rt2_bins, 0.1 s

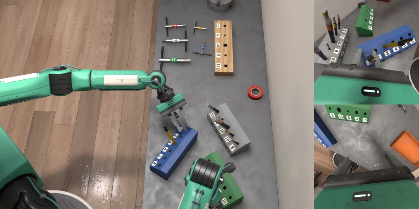R 491 -515 237, 0 0 -100, 0 -100 0, 110. L 694 -218 81, -9 -83 -55, -92 28 -27, 30. Camera 104 -824 1573, 33 42 -84, 75 -66 -4

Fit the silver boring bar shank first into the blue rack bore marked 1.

0 128 128 128 128 128 128 0 128 131 129 128 128 128 185
